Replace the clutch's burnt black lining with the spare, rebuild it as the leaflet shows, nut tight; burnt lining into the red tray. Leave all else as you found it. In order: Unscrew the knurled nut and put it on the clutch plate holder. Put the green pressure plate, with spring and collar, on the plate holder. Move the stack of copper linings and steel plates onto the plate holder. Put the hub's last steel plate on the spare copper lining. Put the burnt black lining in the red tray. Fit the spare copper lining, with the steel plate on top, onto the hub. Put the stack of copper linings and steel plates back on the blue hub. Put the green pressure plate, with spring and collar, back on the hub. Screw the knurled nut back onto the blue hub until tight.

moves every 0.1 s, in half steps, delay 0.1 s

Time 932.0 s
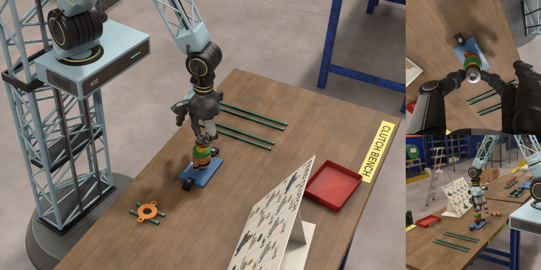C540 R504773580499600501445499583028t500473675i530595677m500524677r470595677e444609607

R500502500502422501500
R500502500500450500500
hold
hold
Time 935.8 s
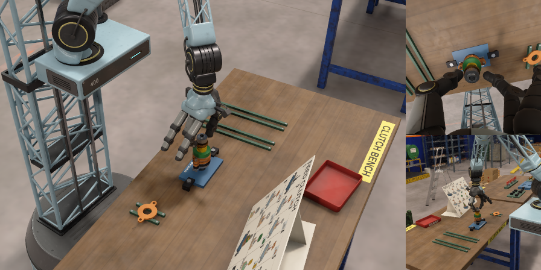C540 R504773579499600499424499435044t500465676i530624657m500532678r470624657e474616649

R500500500500592500500
R502500501499576502500
R498500499500550500500
R498500499500520500500
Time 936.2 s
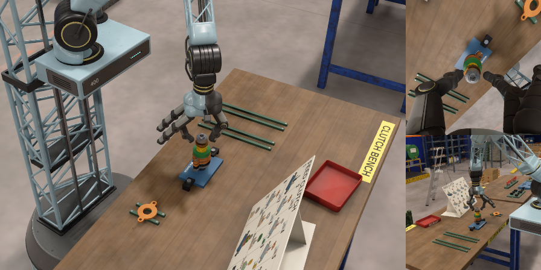C540 R504773580499600500400499491044t500465676i530624657m500532678r470624657e482623658

hold
hold
hold
Rt500503500m500497500
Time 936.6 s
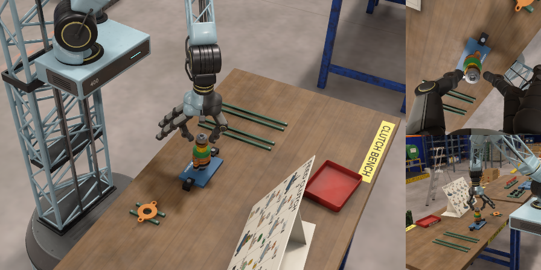C540 R504773580498600500400498507044t500465676i530624657m500532678r470624657e483623659

Rt500505500m500496500
Rm500496500
Rt500505500m500496500
Rt500504500m500496500
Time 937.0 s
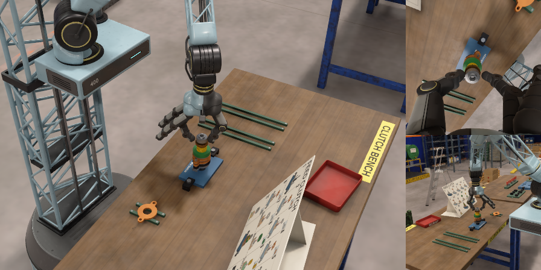C540 R504773580498600500400498506036t500469676i530624657m500529678r470624657e483623659

R500500500500496500500t500499500m500496500
R500500500500478500500m500496500
R498500499500456500500m500496500
R498500499500428500500t500501500m500501500
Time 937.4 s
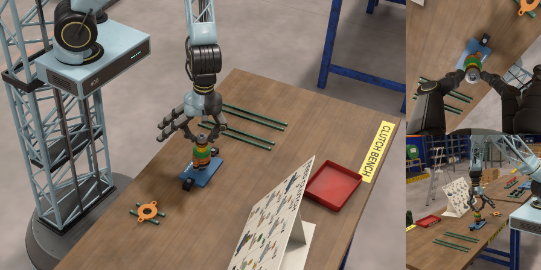C540 R504773580498600500400498499032t500469676i530624657m500525678r470624657e482623658

R500500500500408500500t500505499i500498502m500495498r500498502
R501498498500400500500t500509498i500494505m500489496r500494505
R501498498500398500500t500511497i500493506m500485495r500493506
R500498500500398500500i500492506r500492506e468480463
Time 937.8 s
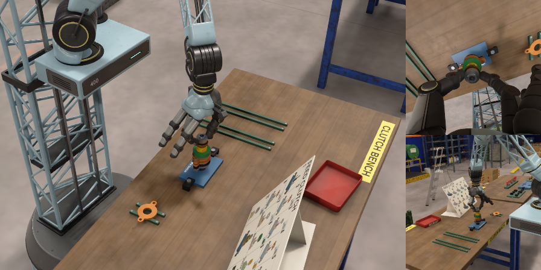C540 R504773579499600499426498433028t500470676i530621660m500522677r470621660e475617650

R500498500500400500500t500511497i500492506r500492506
R500498500500400500500i500492506m500487496r500492506
R498500499502398501500t500511497i500492505r500492505
R498500499502398501500i500492505r500492505
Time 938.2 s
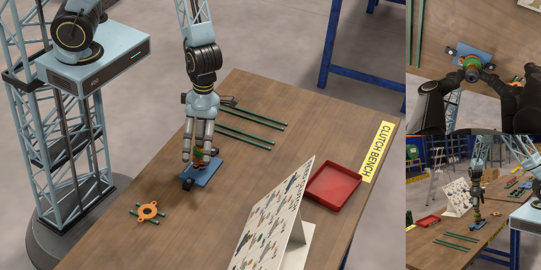C540 R504773579500600498494498400028t500471676i530612667m500522677r470612667e468613642

R498500499500400500500i500492505r500492505
R498498499500402500500i500492505r500492505
R498500499500402500500i500492504r500492504
R498500499500404500500i500493503r500493503
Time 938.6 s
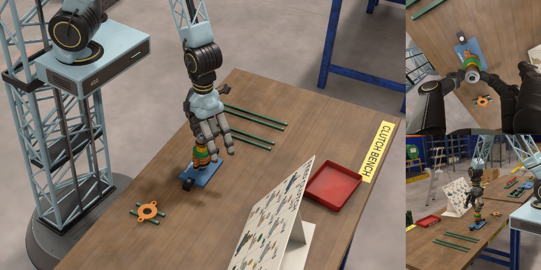C540 R505773580501600499564498424028t500471676i530602673m500522677r470602673e461610633

R498500499500404500500
R498500499502404501500i500497502r500497502e481498470
R499500497502404501500
R499500497500404500500
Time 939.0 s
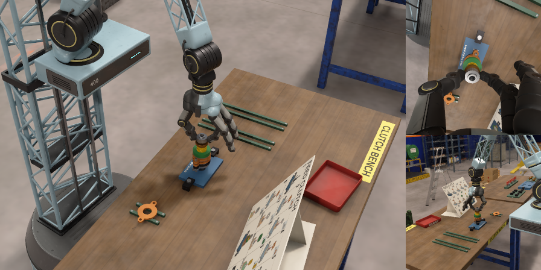C540 R505773580502600500597498477028t500471676i530596676m500522677r470596675e456609626

R498500496500404500500
R499500497500402500500
R499500497500400500500
R499500497500398500500
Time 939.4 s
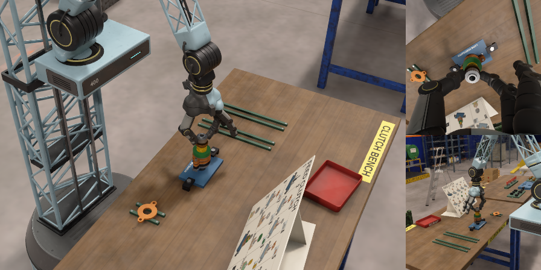C540 R504773580502600501587498549027t500471676i530595677m500522677r470595677e451608619

R501500498500398500500
R501500498500400500500
R501500498500400500500e486504473
R501500498499398502500
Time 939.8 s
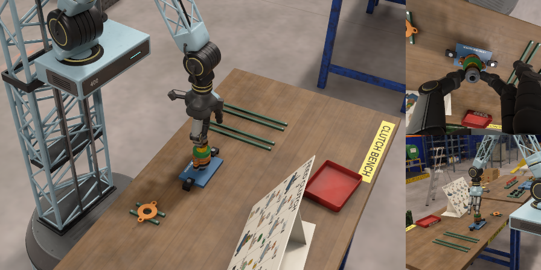C540 R504773580501600502520498598028t500471676i530595677m500522677r470595677e446608611

R503498499499398502500
R503498499500398500500
R503498499500398500500
R501498498500408500500
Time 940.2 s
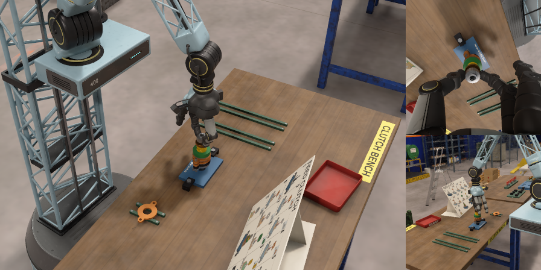C540 R504772580499600501445499584028t500472676i530595677m500523678r470595677e442609605

R503498499500424500500
R502498501502450501500t500509497m500484494
R502500501502478501500
hold
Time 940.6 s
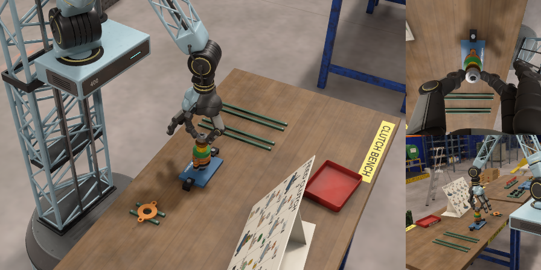C540 R504772580498600501412498548028t500472676i530595677m500523678r470595677e439610600

hold
R502496501
R501482503
R502468508e473488507
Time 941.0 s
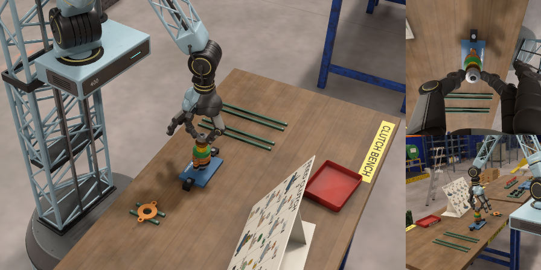C540 R504771580498600501412498547027t500472675i530595677m500523678r470595677e438610600

R513466533e473490503
R525474561e491492511
R538488590500500500500
R549500610
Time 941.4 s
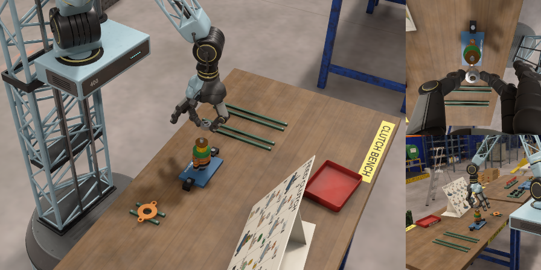C540 R508765589498600501412498548027t500472675i530595677m500523678r470595677e435608602

R549508617
R548512616502498501500
R545524612
R545536608
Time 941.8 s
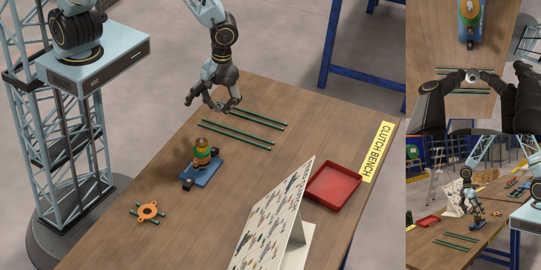C540 R518767614498600500412498547027t500472675i530595677m500523678r470595677e444609609

R543550597501500498500
R539560591
R536564589
R538566590
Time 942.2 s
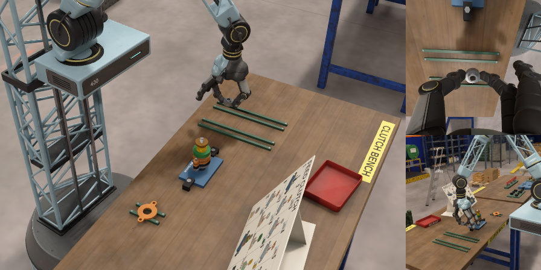C540 R527779635498600501412498547027t500472675i530595677m500523678r470595677e461615613

R535562583
R530554571
R522540553
R515526537
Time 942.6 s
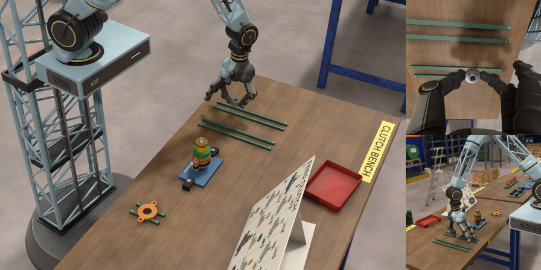C540 R534792652498600501412498547027t500472675i530595677m500523678r470595677e479624621

R507512520
R500504507
R500500500
hold
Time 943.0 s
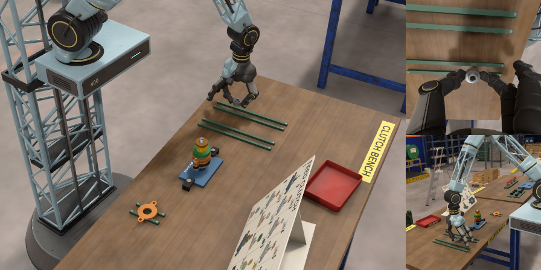C540 R535794656498600501412498547027t500472675i530595677m500523678r470595677e483627625

hold
hold
R501514503
R503528506
R503534506
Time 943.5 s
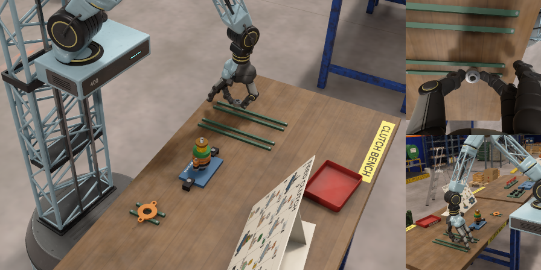C540 R536797656498600501412498547027t500472675i530595677m500523678r470595677e484628625

R501530503
R498522499
R500514500
R500506500
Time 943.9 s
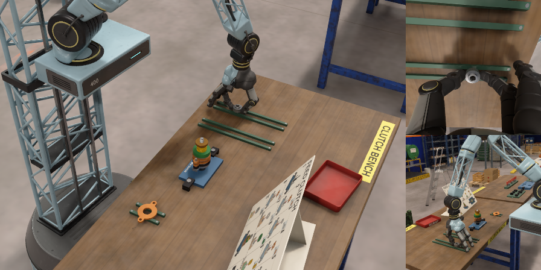C540 R536803657498600501412498547027t500472675i530595677m500523678r470595677e489632627

hold
hold
R500502500500498500500t500507498m500488496
Rt500502499m500496499
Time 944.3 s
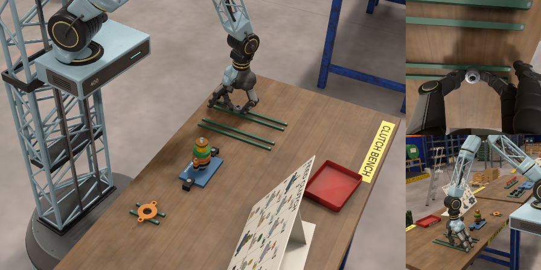C540 R536803657498600501412498547027t500472676i530595677m500522677r470595677e489633627

Rt500499500m500501500
R500498500
R498482499t500499500
R498462499t500499500m500501500
R500434500t500497500m500503500
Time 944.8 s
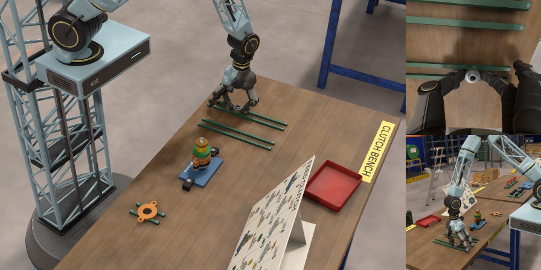C540 R536802657498600501411498546031t500470676i530595677m500524678r470595677e488632626

R499412497500502500500t500493500i500510495m500508500r500510495
R495396485500516500500t500490500i500517491m500511500r500517491
R488390470502536501500t500489500i500521487m500513500r500521487
R479406446502562501500t500488500i500517488m500513500r500517488
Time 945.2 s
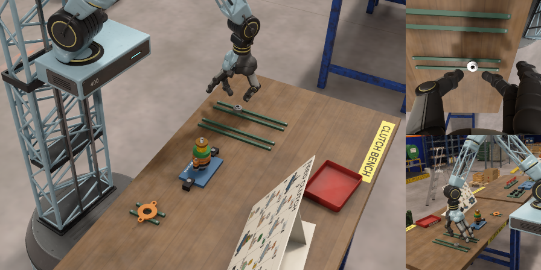C540 R536784656499600501414499550044t500464676i530604672m500531678r470604672e476621624

R469432426502584501500i500510492m500510500r500510492
R465460417501594503500t500495500i500509493r500509493
R467480418501596503500i500505496r500505496
R467494418499596502500i500504496r500504497
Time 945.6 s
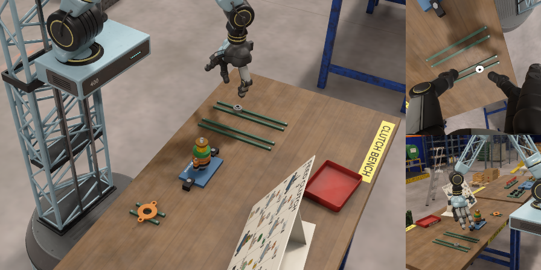C540 R530768641500600502454498589067t500454676i530621661m500544678r470621661e458610624

R467496418500594500500i500502498
R464498419500594500500
R464498419499594502500
R466498420499594502500r500501499
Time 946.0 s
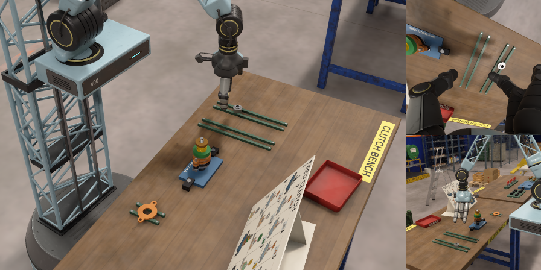C540 R523767624501600503525497597068t500453676i530624657m500545678r470624658e452607625

R467498418499594502500
R464498419497592501500
R464500419497592501500r500502498
R466498420500594500500
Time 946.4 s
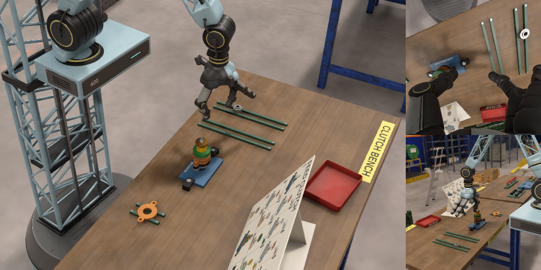C540 R515767606502600502583498556068t500453676i530624657m500545678r470623659e448605626

R467500418500594500500
R466508420499592502500e514506499
R469522426499588502500
R475546444497568501500r500503497
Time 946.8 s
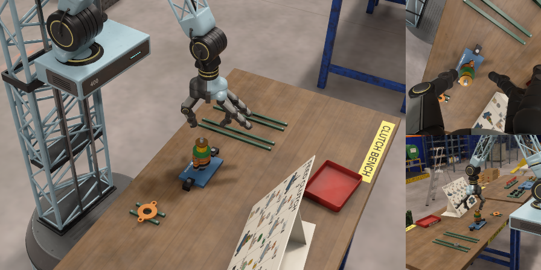C540 R509767590502600501600498497068t500453676i530624657m500545678r470623659e449606624

R483564462497542501500
R492562482497520501500
R499550495
R499540502
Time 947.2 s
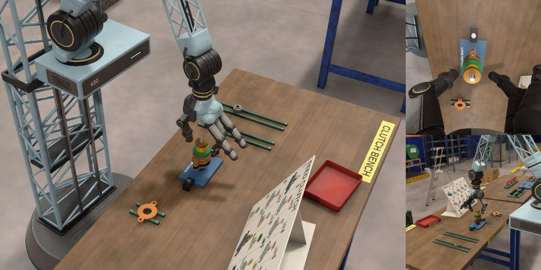C540 R505779579501600499588499453069t500453676i530624657m500545678r470622659e458611619

R499532502
R499518502
hold
hold
